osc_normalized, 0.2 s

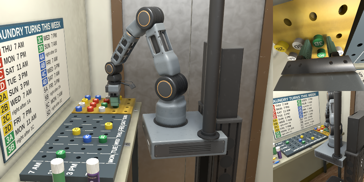R 308 -241 51, 0 0 -100, 19 98 0, 45. Base. Camera 328 1158 540, -9 -95 -29, -99 10 -2

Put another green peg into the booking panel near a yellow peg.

[-0.002, 0.000, -0.059, 0.000, 0.000, 0.000, 0.51, 0.000, 0.000, 0.000]
